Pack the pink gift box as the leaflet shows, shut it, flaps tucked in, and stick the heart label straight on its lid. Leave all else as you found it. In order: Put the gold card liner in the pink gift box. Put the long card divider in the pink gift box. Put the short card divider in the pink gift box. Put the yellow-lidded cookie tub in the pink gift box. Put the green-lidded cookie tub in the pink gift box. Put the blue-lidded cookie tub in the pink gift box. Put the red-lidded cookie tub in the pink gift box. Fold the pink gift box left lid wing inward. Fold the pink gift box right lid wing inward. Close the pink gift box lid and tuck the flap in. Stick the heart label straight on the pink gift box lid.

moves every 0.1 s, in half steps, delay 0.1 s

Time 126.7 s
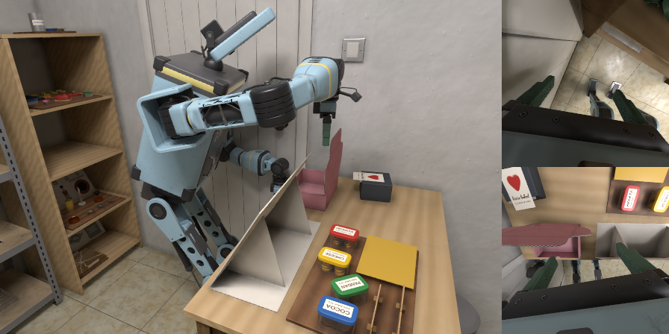C523 R558579503500600500481500402110e511535443 L529696598500600500480500402110e462633635

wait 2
L498500496496502496500
L498500490492504490500
L496498484488506486500e466496503
L494494480484508480500e452494501
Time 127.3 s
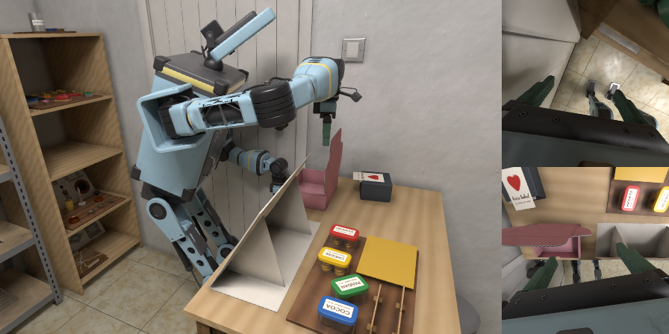C523 R558579503500600500481500402110e511535443 L529696597504600497479498402110e460632636

L494488478481510474500e440488505
L494478478479510468500e434482507
L494466478479510462500e428476509
L496456484481510460500e424472509
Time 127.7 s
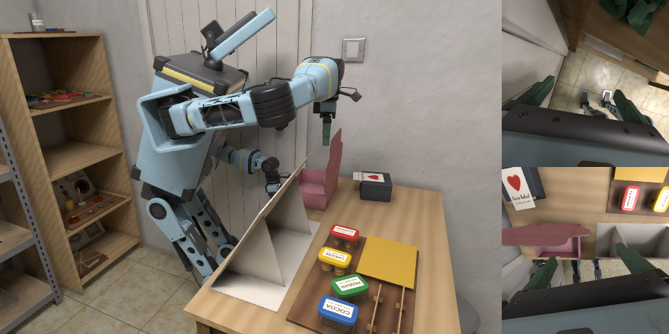C523 R558579503500600500481500402110e511535443 L528693592521596482471489405110e448630637

L498446488483510458500e422466508
L498436496487508456500e424462507
L498430502489506456500e428460507
L496428506491504458500e434458507
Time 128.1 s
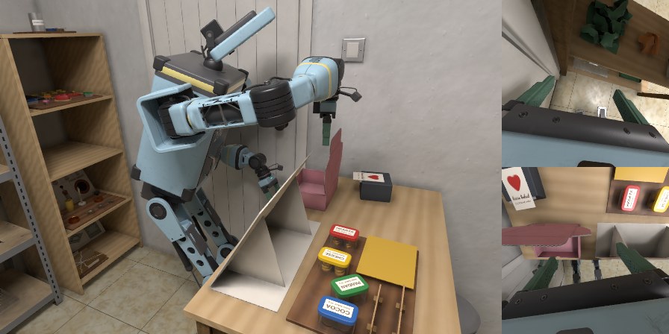C523 R558579503500600500481500402110e511535443 L527684590544585470461487409110e432623639

L498428508495502462500e444460505
L498434508497502466500e454464503
L498446510497500474500e464470503
L498460508498500482500e474478503
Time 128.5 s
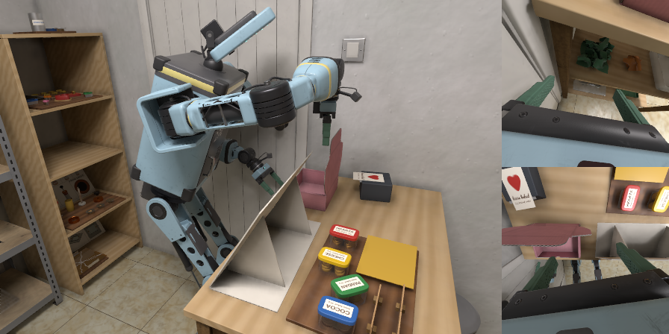C523 R558579503500600500481500402110e511535443 L526666591568564464456496410110e419614640

L498476504500500488500e484486500
hold
hold
L500500500
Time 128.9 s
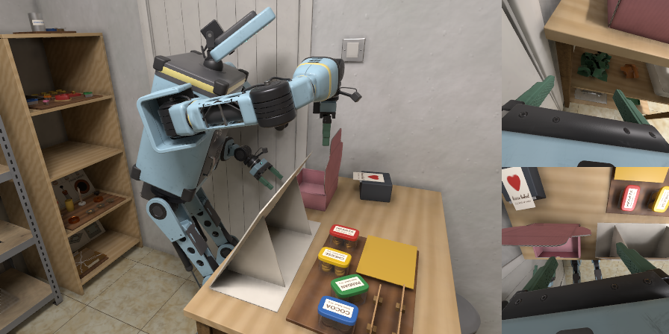C523 R558579503500600500481500402110e511535443 L526660593573557464456500410110e415611640

hold
R500498500
R500486500500500498500e500504502 L502490500500500498500e504494506
R498464500e498500506 L506470500e506482514
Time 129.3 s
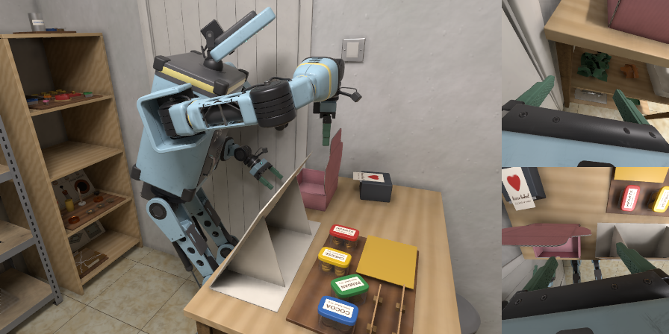C523 R558579503500600500481500402110e511535443 L526660593573557464456500410110e415611640

R498446500500500498500e492486512 L508452500498500498500e506472516
R498444500500500498500e488474516 L504448500500500498500e504468514
R498454500e486472518 L500454500e502470514
R500470500e484476520 L496466500500500502500e502474512
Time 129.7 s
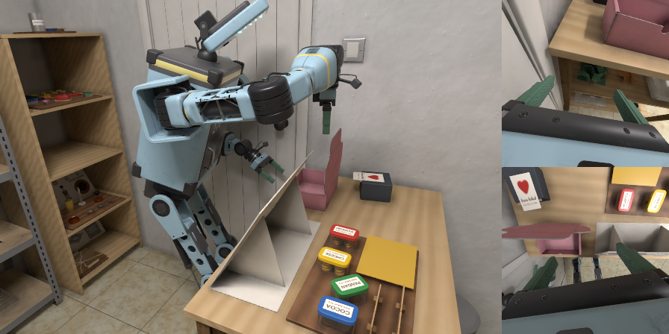C523 R557568503502600500481501402110e510532445 L527651592575555464456501410110e417606643

R504492500500500504500e484486520 L492484500500500504500e500480512
R504510500e494504512 L490502502500500504500e500488510
hold
R500506498
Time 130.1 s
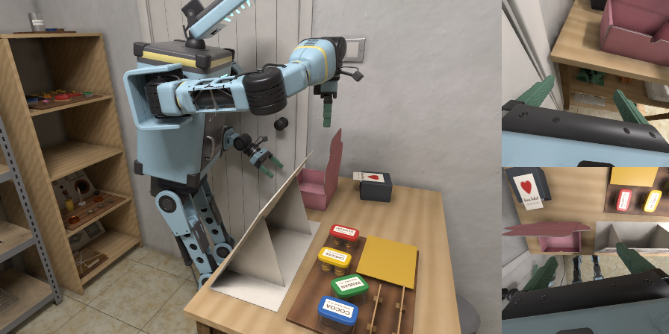C523 R558564504500600500481500402110e507529449 L526646593574557464456500410110e417601646

hold
hold
hold
R500498502
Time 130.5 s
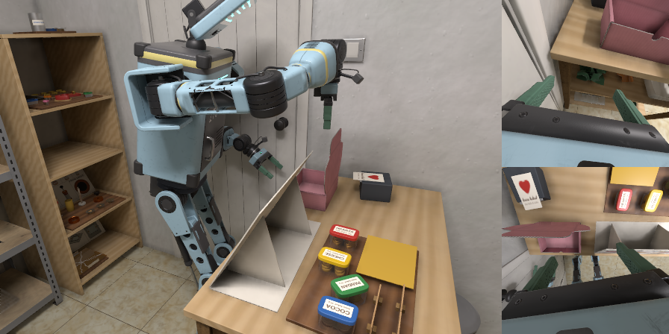C523 R558565503500600500481500402110e507530448 L526647593574557464456500410110e417601646

R498498506504502502500
R494498512508504502500e498496496
R492498518512506502500e496492494
R488496522514508502500e494492492
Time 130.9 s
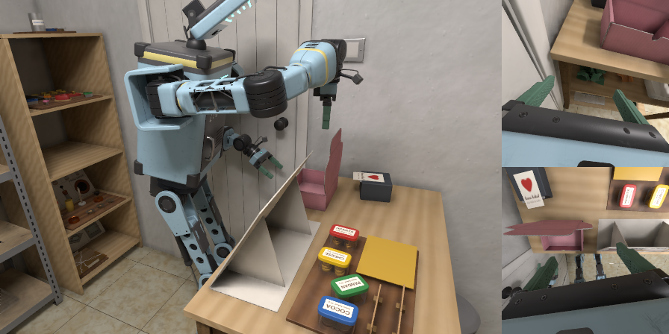C523 R557565505499600504479504402110e507530448 L526647593574557464456500410110e417601646

R487494528518510504500e494494490
R485494534522510506500e492494488
R481492538526514507500e492492486
R477486542528518509500e488490484
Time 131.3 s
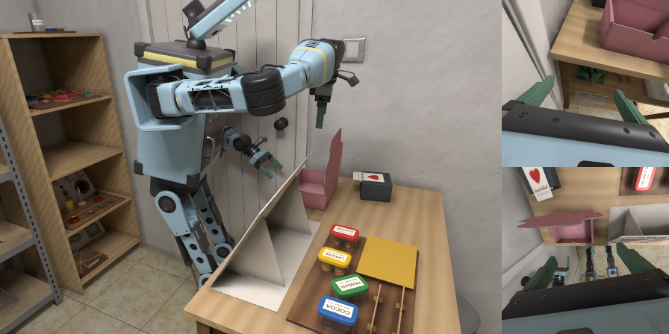C523 R554564512497598519471517406110e506528446 L526647593574557464456500410110e417601646

R473484547530520511500e488492484
R473474551534522515500e486488482
R471472553536526519500e486488480
R469466553538530523500e486490480
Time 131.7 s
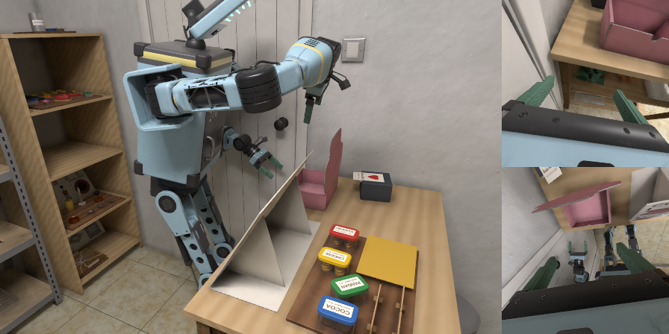C523 R548560522492590543453535419110e503526443 L526647593574557464456500410110e417601646

R469454553541532529500e482488478
R471448551543534533500e482486478
R475442548543538539500e480488476
R479434544543542545500e478490476
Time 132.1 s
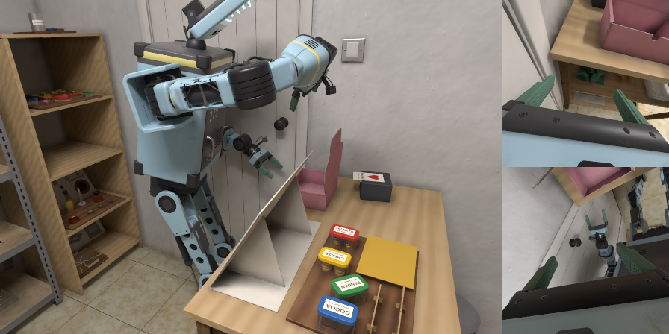C523 R542550534488571570427541446110e499523438 L526647593573557464456500410110e417601646

R487428536543544549500e476488476
R497426528545546555500e473488475
R508428520545548561500e474490475
R518426508545550565500e472490475
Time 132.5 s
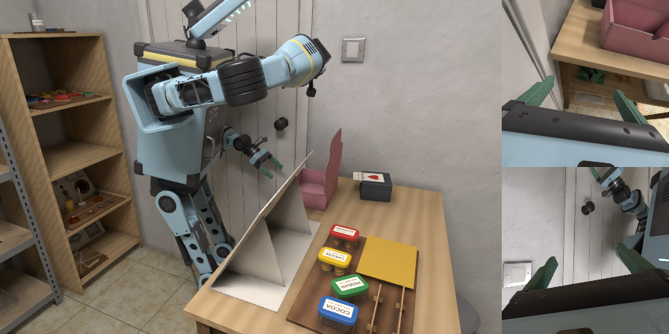C523 R540535541495540591403518486110e494520433 L526647593574557464456500410110e417601646

R528430497545550569500e472492475
R540438485545552573500e472492477
R549448473546552577500e470490477
R555452463546552579500
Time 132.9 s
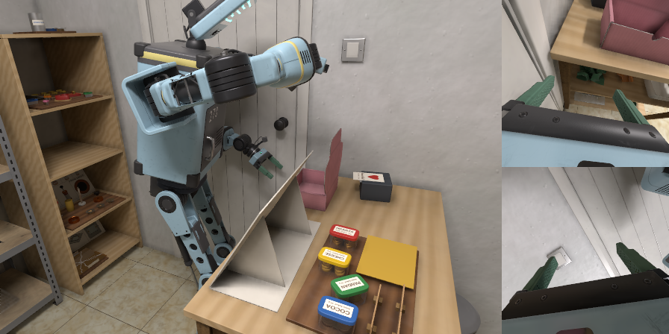C523 R548520540520511597410463522110e488518428 L526647593574557464456500410110e417601646

R557464455546552581500
R557472447548554581500
R553482439550554581500
R547496435550552579500
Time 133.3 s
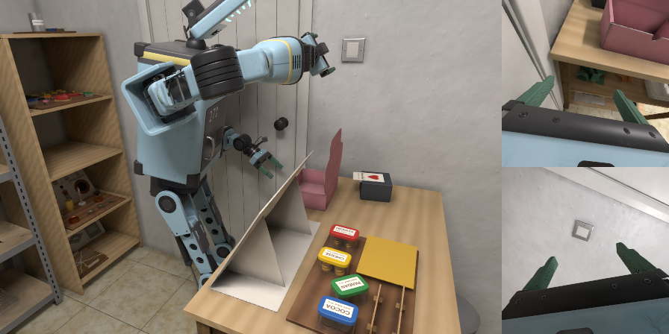C523 R560513529555501584462411526110e481515424 L526647593574557464456500410110e417601646

R539508431547550575500
R529520429547552573500
R517532428547552571500
R503544428545552569500e476486492
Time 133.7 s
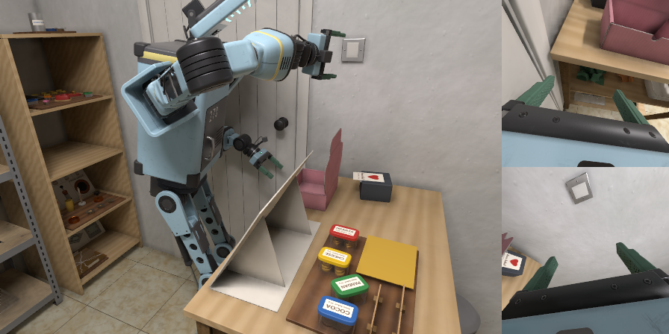C523 R567516513580513559522403493110e475511421 L526647593574557464456500410110e417601646

R491550430541552565500e476482494
R479554434537552561500e476482494
R469558437533552557500e478486494
R459556441529550553500e480488496
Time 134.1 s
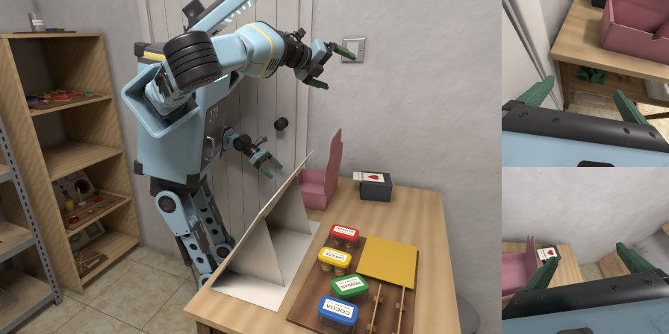C523 R564528498586540533552431450110e470508419 L526647593574557464456500410110e417601646

R453556445527548551500e482494494
R447552451523548548500e482490494
R441548455519546542500e482490496
R439542461515542538500
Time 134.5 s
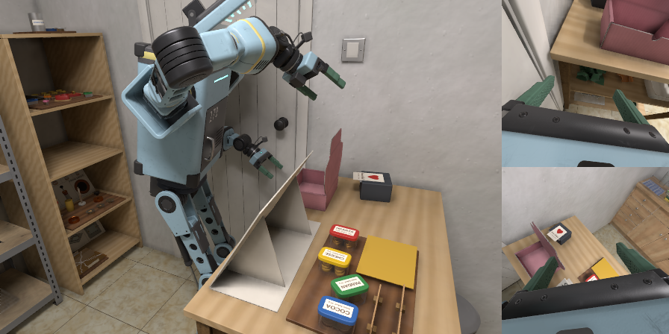C523 R553540487575565513547462420110e465506418 L526647593573557464456500410110e417601646

R439534465511538536500
R443536469509534534500
R445528473507532528500
R450522477504528524500
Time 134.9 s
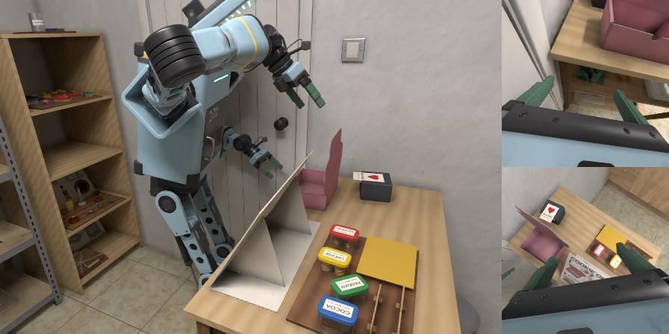C523 R539547479558582501529480407110e462505417 L526647593574557464456500410110e417601646

R456518481502524520500
R464514483502520518500
R472510487500514514500
R480506490500510510500
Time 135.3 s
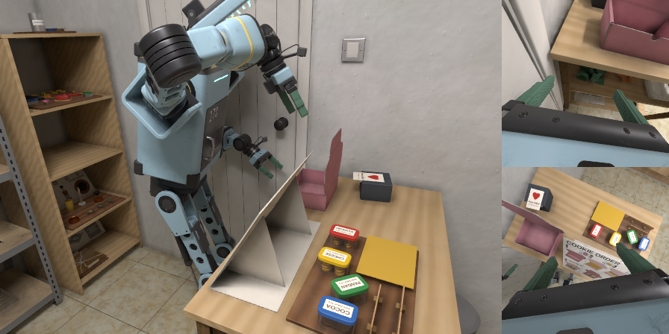C523 R530551475545589493515485402110e460505416 L526647593574557464456500410110e417601646

R486504496500506506500
hold
R498500500
R500500500500500500500
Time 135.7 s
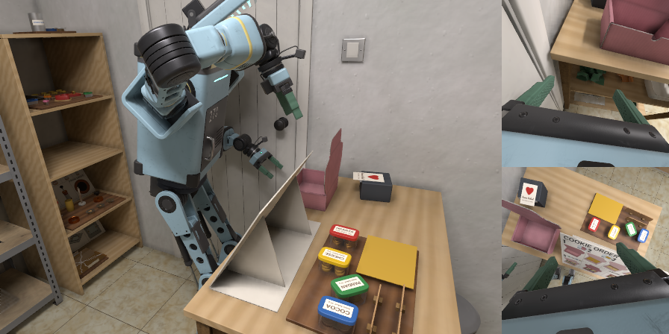C523 R527551474542591492512485402110e459505416 L526647593574557464456500410110e417601646

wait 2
B500498502
B500494508
L500500498 B499488516
B499481523
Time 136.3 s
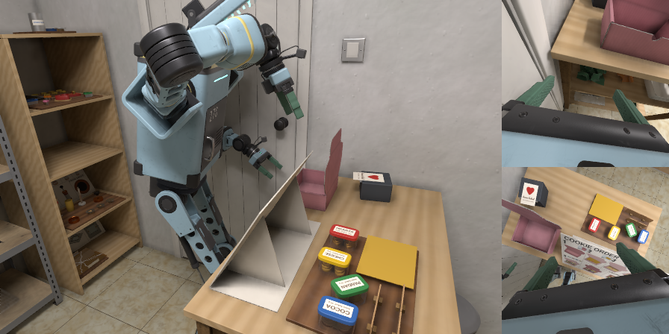C523 R528551474542591492513485402110e460505415 L525647593574557464457500410110e416601645

B499476530
B499471536
B499468540
B499467542
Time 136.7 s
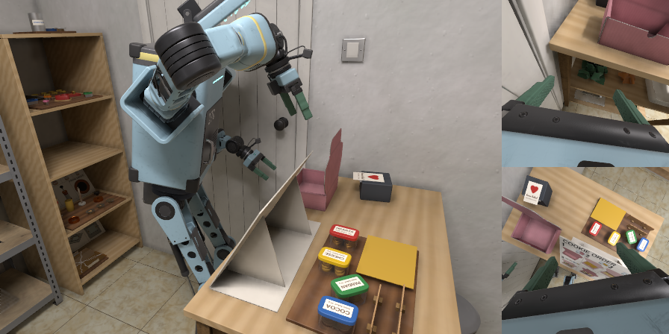C523 R533551472542591496523485404110e470505408 L518647589577557472466500406110e405601632

B499466544
B499465544
B499466542
B499469539
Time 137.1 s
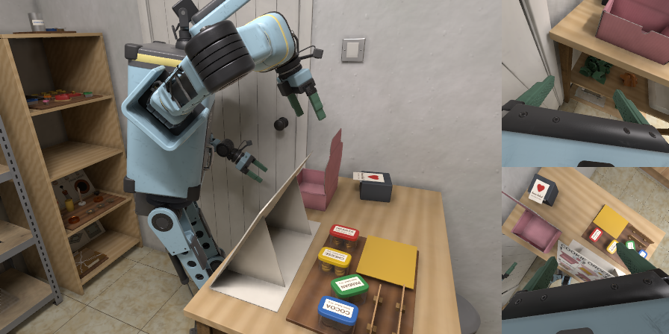C523 R539551469542591502536485408110e486505398 L509647584580557482479500402110e392601612

B499473535
B499478529
B499482523
B499488515
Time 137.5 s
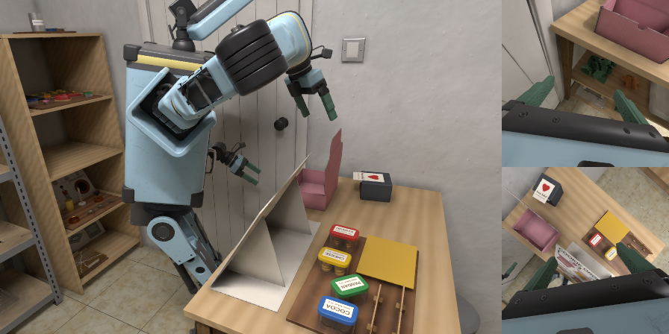C523 R545551468542591506545486412110e499505391 L503647579582557491489500401110e383601594

B500494507
hold
hold
hold
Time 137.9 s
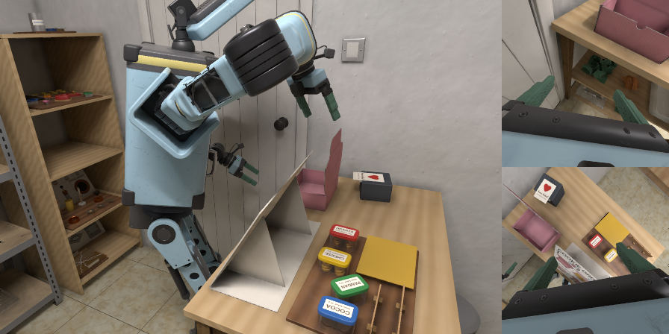C523 R546551468542591507546486413110e503505390 L502647578582557492491500400110e381601589

hold
hold
hold
hold
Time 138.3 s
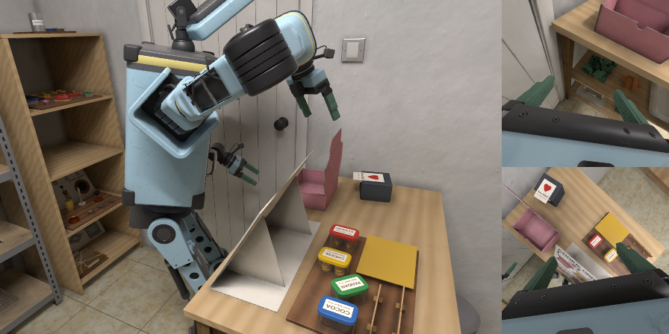C523 R546551468542591507546486413110e503505390 L502647578582557492491500400110e381601589

E496500
E478499
E454497
E436496
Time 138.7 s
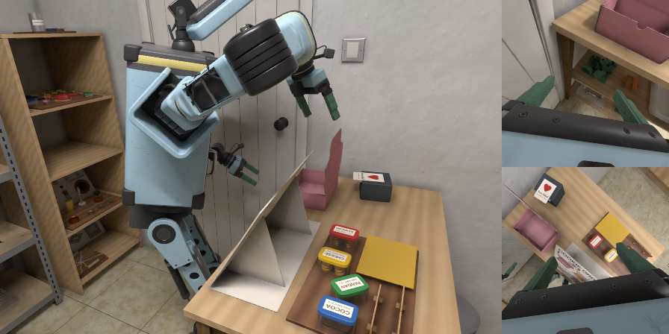C523 R546551468542591507546485413110e503505390 L502647578582557492491500400110e381601589

E439496
E460497
hold
hold
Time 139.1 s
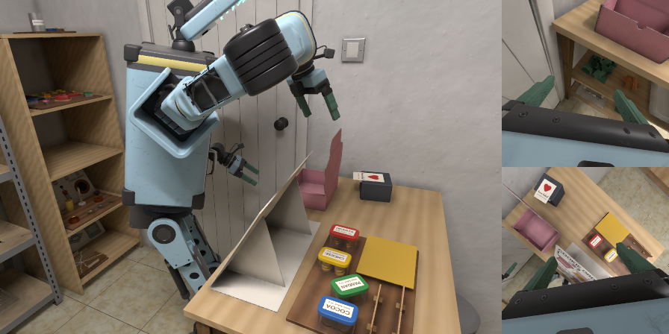C523 R546551468542591507546485413110e503505390 L502647578582557492491500400110e381601589

hold
hold
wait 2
R511536477508510504460
R523570453518520509460
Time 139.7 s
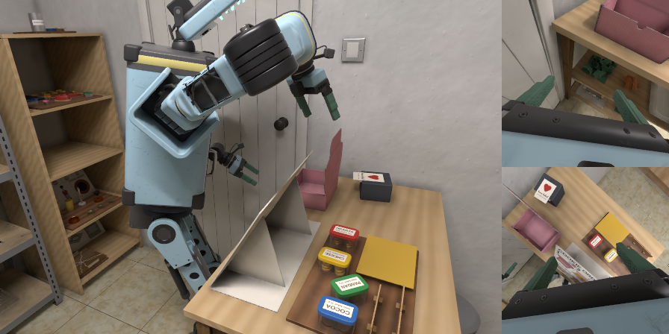C523 R546552468542591507546486412110e503505390 L502647578582557492491500400110e381601589

R527584441521524511460
R527582441520526509500
R527584445518526509500
R527582447519524511460
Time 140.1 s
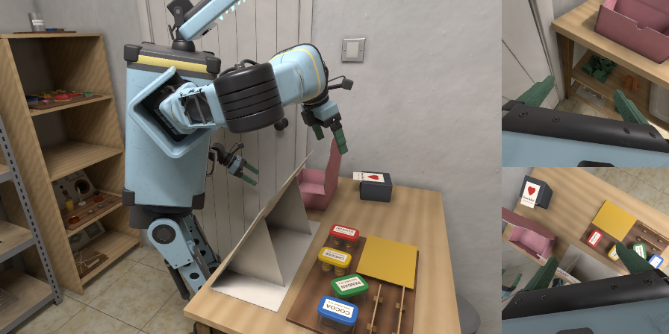C523 R552570456536592514529503404101e498519380 L502647578582557492491500400110e381601589

R527582443519524511460e465542474
R527582441517524511460
R525582443517524513466
R525584445517526513500
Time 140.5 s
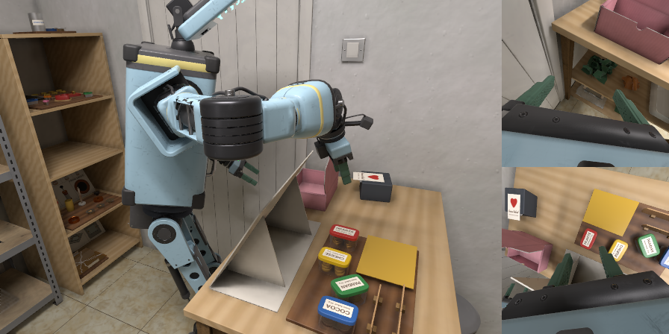C523 R558588444531593521510518402043e491529374 L502647578582557492491500400110e381601589

R527580445517526513500
R527580445517524513500
R527582443517524513500
R527582443515524513500
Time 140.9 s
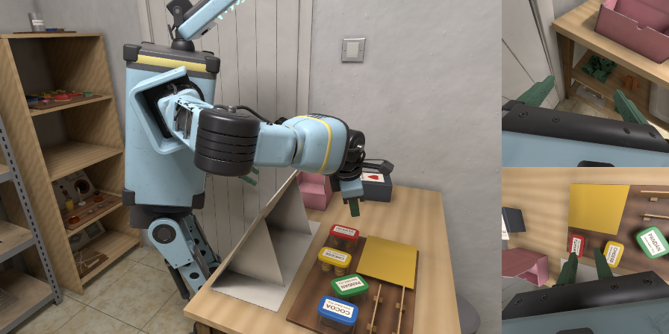C523 R563607432526592528489531406031e488535373 L502647578582557492491500400110e381601589

R527580445515524515500
R527582445515526515500
R525582445515526515500
R523576449515522515500
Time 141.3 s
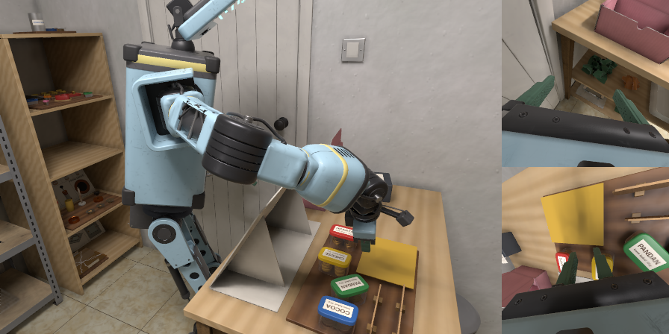C523 R568622421522592533470539413031e492539375 L502647578582557492491500400110e381601589

R516546469510514509500
R507514488
hold
hold
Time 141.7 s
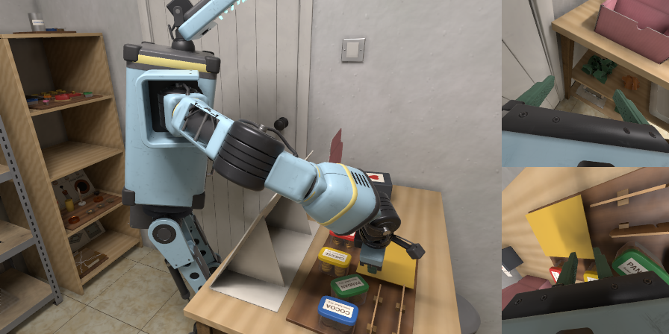C523 R572633414519590538458543420031e497543377 L502647578582557492491500400110e381601589

R506528506498502500500
R511556513
R509558515500502500500
R507542510
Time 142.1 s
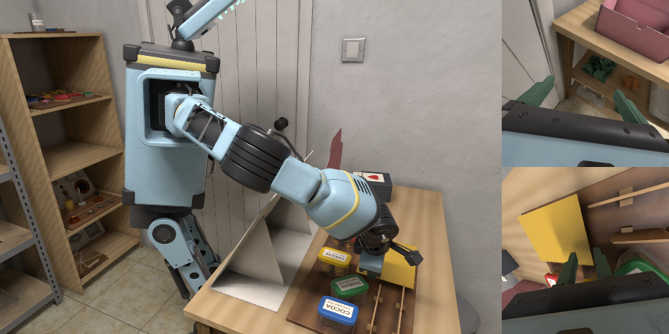C523 R573640416520591537457542420031e500545379 L502647578582557492491500400110e381601589

R506532508e519510515
R505524510500500500497
R507516512
R511518519
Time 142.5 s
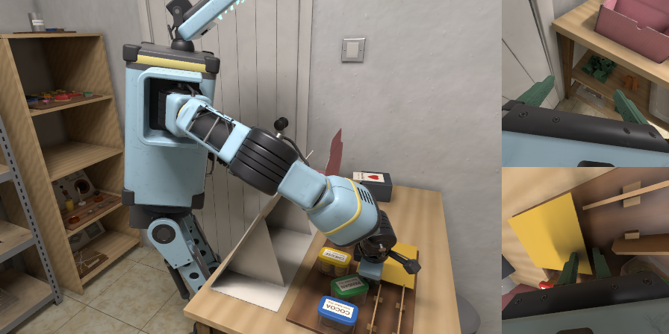C523 R574645417520591537457542420028e504548382 L502647578582557492491500400110e381601589

hold
R509518519
hold
hold
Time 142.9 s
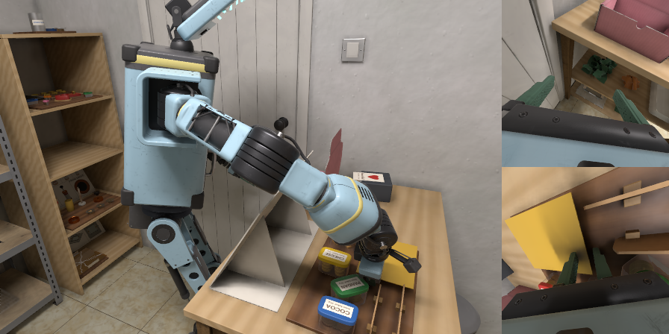C523 R574645417519592535456540420029e505548383 L502647578582557492491500400110e381601589

R511516519504500496471
R511514521
R511512521506498496500
R500508506
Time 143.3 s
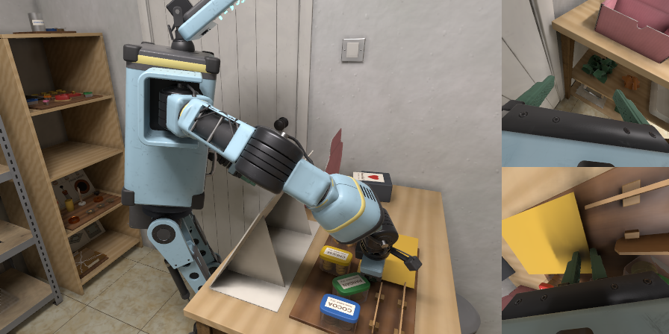C523 R576646420520591536457541420018e506548384 L502647578582557492491500400110e381601589

R498504502
R500502504
R500490504
R500476506
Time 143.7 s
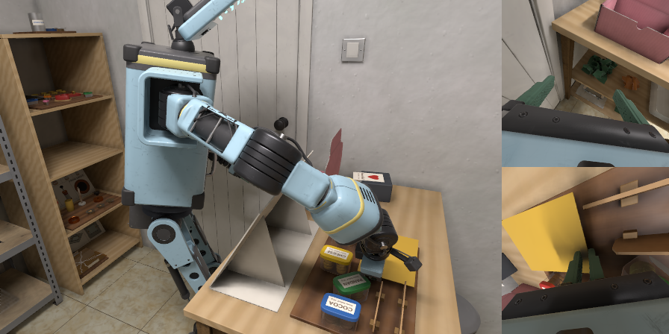C523 R575645420521590538457543421013e505549384 L502647578582557492491500400110e381601589

R500466506
R502456506
R507444512
R511438521
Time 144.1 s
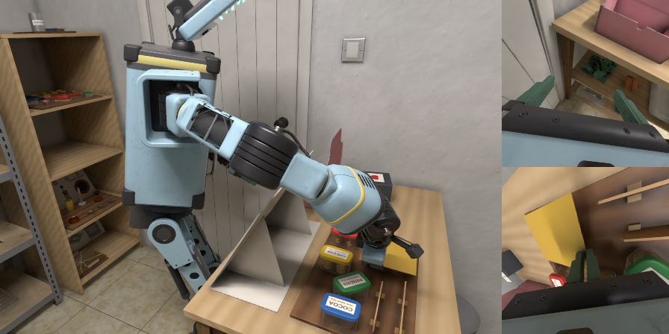C523 R576637421520590537457543420006e503545382 L502647578582557492491500400110e381601589

R516430531e506468502
R522424541e510464507
R523418547e513466511
R524416545e515468513
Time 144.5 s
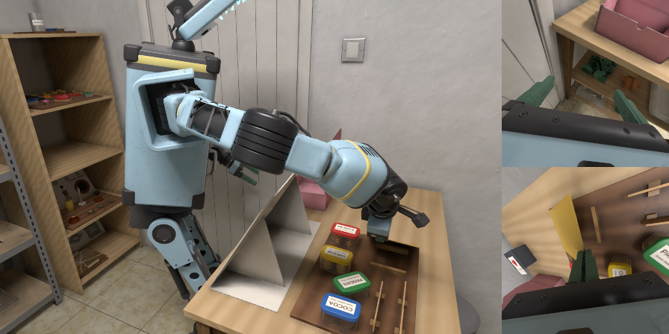C523 R580621428520591537457542420003e504538382 L502647578582557492491500400110e381601589

R522408541e511466511
R514414531e506470506
R507442516e500480502
hold
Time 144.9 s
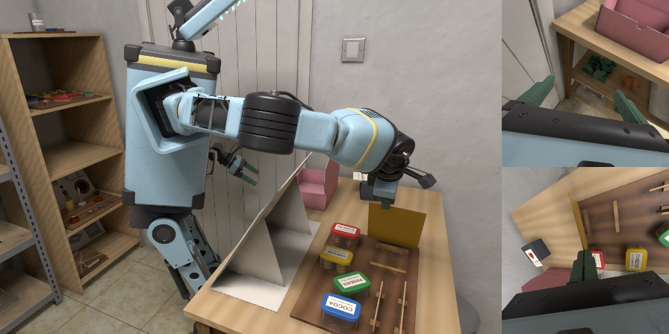C523 R584602436520591537457542420001e506531384 L502647578582557492491500400110e381601589

R502500500
hold
R498494504
R485464523
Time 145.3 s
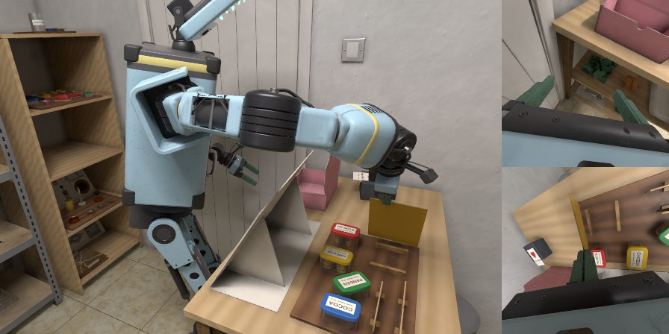C523 R584601436520591537457542420001e506530384 L502647578582557492491500400110e381601589

R474430545
R467414556498498502500
R465414556e496462504
R467414556e500462508
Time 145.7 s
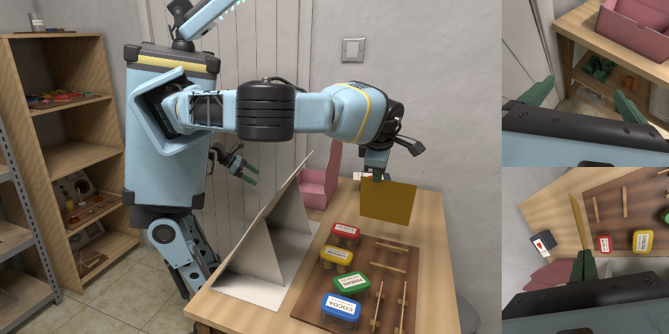C523 R579586446519591536457541419001e504526383 L502647578582557492491500400110e381601589

R465414554498498502500e499460510
R465414554
R467414556
R465418558500498502500
